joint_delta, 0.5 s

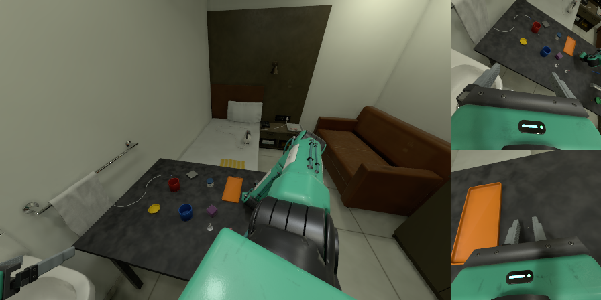R joints -14 88 -52 102 -1 -61 -32, 286 -733 25, 28 -73 -62, -93 -36 0, 28. L joints 54 29 -48 124 -120 77 24, 531 -8 392, 36 -66 -66, -81 -58 13, 110. Torso joints 723. Base. Camera 99 -80 775, 42 -73 -53, -87 -50 0

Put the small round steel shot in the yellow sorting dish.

R499489499494493498501500 B500500500
